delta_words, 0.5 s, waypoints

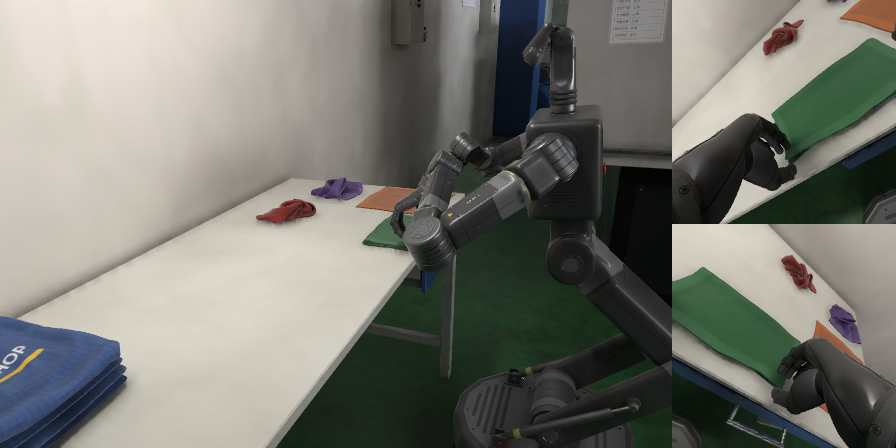R 288 553 1695, 4 100 -2, -91 5 41, 23, tips 15 28 124, 21 66 125, 4 66 125, -12 66 121, -28 68 109. L 197 552 1484, 5 100 -2, 91 -5 -41, 24, tips 15 -28 124, 21 -66 125, 4 -66 125, -13 -66 122, -28 -68 109. Base. Camera 1405, -1 33 94, 100 3 0

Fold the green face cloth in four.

R left 3 up 43 away 103 tipaway 1 tipleft 2 open 3t500498500i500502500m500502500r500502500l500502500 L left 2 up 30 away 80 tipaway 1 cw 31 tipleft 2 open 7t500504500i500497500m500496500r500497500l500497500 B500500500
